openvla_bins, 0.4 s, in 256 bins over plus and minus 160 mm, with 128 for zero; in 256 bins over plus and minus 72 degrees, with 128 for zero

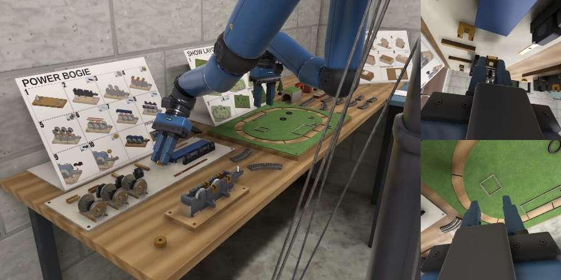R 180 -127 1232, 0 93 37, 88 -18 44, 40. L -136 51 983, -32 92 -24, 87 18 -45, 18. Base. Camera 460, 0 -93 -37

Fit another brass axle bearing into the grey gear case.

128 128 128 128 128 128 108 125 125 130 114 176 164 36 128 128 128
